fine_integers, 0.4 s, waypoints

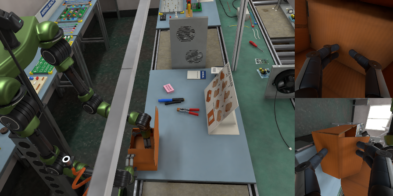R 458 -102 93, 2 93 -37, -13 37 92, 72, tips 0 -51 146, 12 39 147, -12 38 146. L 523 43 27, 8 -36 -93, -18 91 -37, 24, tips 0 21 145, 12 -20 147, -12 -20 147. Base. Camera 751 -873 1342, -14 71 -69, 99 10 -11
45846,-10214,9251,-1481,25209,17119,7168,0,-5051,14562,1152,3902,14653,-1151,3752,14622,52343,4254,2690,-3024,30309,-5766,2359,0,2105,14537,1152,-1968,14656,-1152,-1960,14670,0,0,0

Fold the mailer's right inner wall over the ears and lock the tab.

46117,-8347,7665,-989,28825,8852,1378,0,-1309,13861,1151,1525,14242,-1151,1411,14214,52236,4340,1602,-3014,30313,-5919,4389,0,4126,14866,1151,-1949,14684,-1151,-1972,14665,3,5,-3
